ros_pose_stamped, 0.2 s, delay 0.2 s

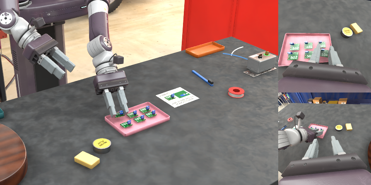R 576 -287 1022, 76 36 -53, 42 -91 -1, 44. L 699 -181 898, 74 -22 -64, -28 -96 0, 29. Camera 1608 -882 1585, -67 57 -48, 64 77 2
right_pose: {position: {x: 0.5761, y: -0.2874, z: 1.0218}, orientation: {x: -0.855, y: -0.188, z: -0.471, w: 0.109}}
right_gripper: {position: 0.0439}
left_pose: {position: {x: 0.6985, y: -0.1814, z: 0.8978}, orientation: {x: 0.897, y: -0.129, z: 0.419, w: 0.061}}
left_gripper: {position: 0.0289}

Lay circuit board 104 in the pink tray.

right_pose: {position: {x: 0.5758, y: -0.2859, z: 1.0217}, orientation: {x: -0.855, y: -0.188, z: -0.471, w: 0.109}}
left_pose: {position: {x: 0.6974, y: -0.1803, z: 0.8963}, orientation: {x: 0.897, y: -0.129, z: 0.418, w: 0.061}}
left_gripper: {position: 0.0000}
